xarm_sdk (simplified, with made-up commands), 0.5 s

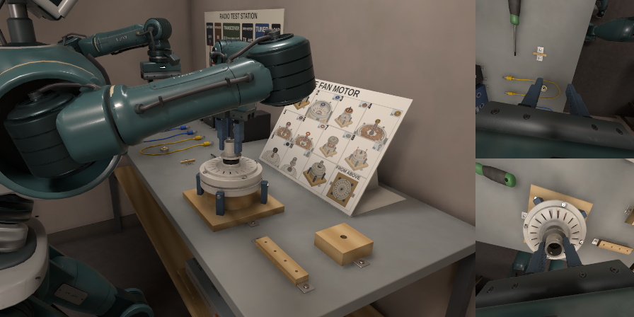R 409 -16 157, 0 1 -100, 48 -88 0, 32. L 354 328 200, -1 1 -100, -100 5 1, 46. Base. Camera 50 -731 436, 44 82 -36, 88 -47 0
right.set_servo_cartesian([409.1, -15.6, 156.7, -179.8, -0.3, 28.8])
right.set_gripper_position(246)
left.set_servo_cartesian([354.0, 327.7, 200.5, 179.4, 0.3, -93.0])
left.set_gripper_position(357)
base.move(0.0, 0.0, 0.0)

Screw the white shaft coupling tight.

right.set_servo_cartesian([409.8, -14.8, 156.5, -179.7, 0.2, -38.9])
right.set_gripper_position(7)
left.set_servo_cartesian([354.1, 327.6, 200.4, 179.4, 0.3, -93.0])
base.move(0.0, -0.1, 0.0)
